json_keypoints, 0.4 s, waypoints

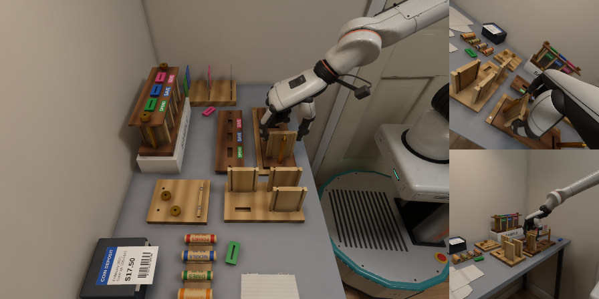R 581 119 113, 2 3 -100, 99 10 2, 48, tips 22 18 176, 21 113 177, 9 63 89, -15 61 80, -31 59 73. Base. Camera 684 649 620, 8 -67 -73, -100 -9 -3
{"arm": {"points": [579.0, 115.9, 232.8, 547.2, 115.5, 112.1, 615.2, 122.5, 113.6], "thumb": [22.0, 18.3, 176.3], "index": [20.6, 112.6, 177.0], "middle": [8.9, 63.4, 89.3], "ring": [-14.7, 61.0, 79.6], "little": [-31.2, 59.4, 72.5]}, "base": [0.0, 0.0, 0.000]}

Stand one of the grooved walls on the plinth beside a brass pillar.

{"arm": {"points": [579.3, 115.9, 218.8, 555.1, 116.3, 98.4, 607.3, 121.7, 99.4], "thumb": [24.0, 55.7, 168.7], "index": [25.5, 78.0, 169.7], "middle": [9.0, 63.5, 89.4], "ring": [-14.6, 60.7, 79.4], "little": [-30.2, 58.7, 72.5]}, "base": [0.3, 0.1, 0.000]}
